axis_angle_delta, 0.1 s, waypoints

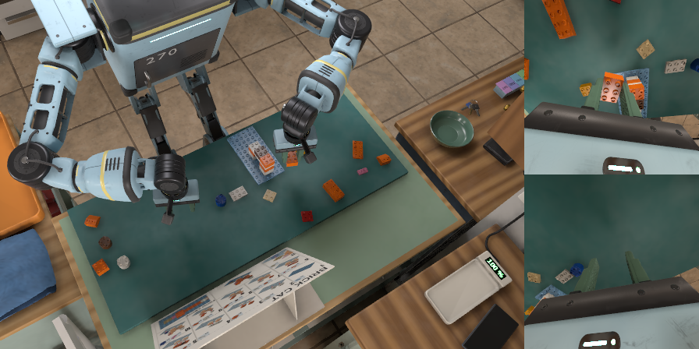R 479 -193 898, 0 1 -100, -40 -92 -1, 48. L 503 147 922, 0 1 -100, -36 -93 -1, 30. Base. Camera 981 -294 2019, -38 27 -88, 51 86 4

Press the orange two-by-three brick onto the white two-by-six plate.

right position: 0.0 0.1 0.0; rotation: 0.11 0.47 0.88 0.9
left position: -2.8 -1.1 0.4; rotation: -0.08 0.07 0.99 5.1; gripper: 1.9
base: -0.1 0.0 0.0
